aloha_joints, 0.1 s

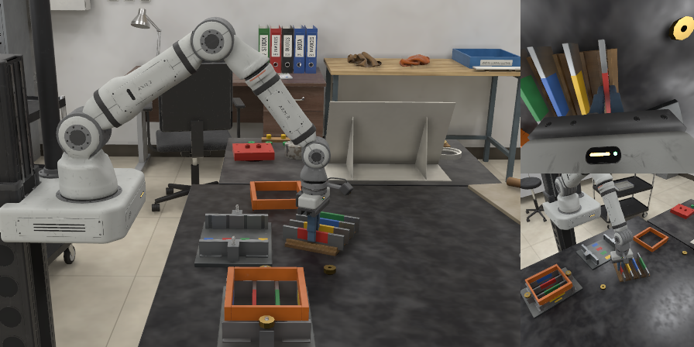R joints 1 49 94 0 36 22, 638 -6 36, 0 0 -100, -39 -92 0, 8. Torso joints 534. Base. Camera 543 -1612 719, -3 95 -31, 100 3 1
[0.012, 0.863, 1.645, 0.004, 0.635, 0.385, 0.07, 0.534, 0.000, 0.000, 0.000]

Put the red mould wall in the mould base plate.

[0.012, 0.854, 1.649, 0.004, 0.639, 0.385, 0.00, 0.534, 0.000, 0.000, 0.000]
